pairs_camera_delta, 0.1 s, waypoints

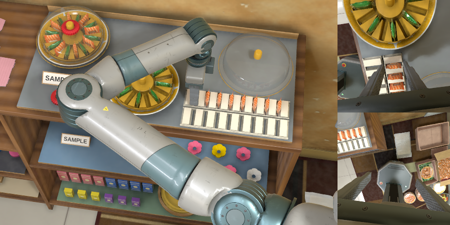R 439 48 1208, 1 51 86, 88 40 -25, 128. L 77 -57 1594, 1 51 86, 15 -85 50, 53. Base. Camera 2213, -1 -51 -86

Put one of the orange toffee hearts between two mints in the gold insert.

R: position x=+0 y=+0 z=+0 rotation rx=+0.1 ry=+0.0 rz=+0.0 | L: position x=+0 y=+0 z=+0 grip=-3 | base forward=+0 left=+0 turn_left=+0.0
